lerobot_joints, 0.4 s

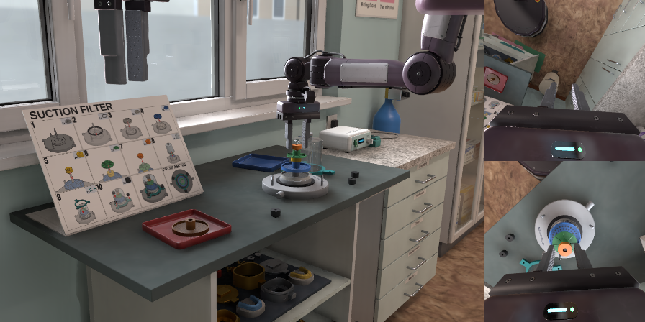R joints 4 1 24 87 -5 -91 32, 443 -378 136, 0 0 -100, 77 64 0, 38. L joints -14 112 1 100 -71 18 106, 400 496 397, 0 0 -100, 0 100 0, 30. Torso joints 935. Base. Camera 92 948 438, 35 -90 -25, -93 -37 1
{"right_j1.pos": 3.8, "right_j2.pos": 1.4, "right_j3.pos": 23.8, "right_j4.pos": 87.3, "right_j5.pos": -5.0, "right_j6.pos": -91.4, "right_j7.pos": 31.7, "right_grip.pos": 34, "left_j1.pos": -14.4, "left_j2.pos": 111.9, "left_j3.pos": 0.6, "left_j4.pos": 100.5, "left_j5.pos": -71.5, "left_j6.pos": 18.1, "left_j7.pos": 106.3, "left_grip.pos": 28, "t1.pos": 934.7, "forward.pos": 0.0, "left.pos": 0.0, "turn_left.pos": 0.0}

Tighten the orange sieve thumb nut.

{"right_j1.pos": 4.9, "right_j2.pos": 2.0, "right_j3.pos": 28.2, "right_j4.pos": 86.0, "right_j5.pos": -28.8, "right_j6.pos": -91.2, "right_j7.pos": -0.6, "right_grip.pos": 34, "left_j1.pos": -14.4, "left_j2.pos": 111.9, "left_j3.pos": 0.6, "left_j4.pos": 100.5, "left_j5.pos": -71.5, "left_j6.pos": 18.1, "left_j7.pos": 106.3, "left_grip.pos": 28, "t1.pos": 934.7, "forward.pos": -0.1, "left.pos": 0.0, "turn_left.pos": 0.0}
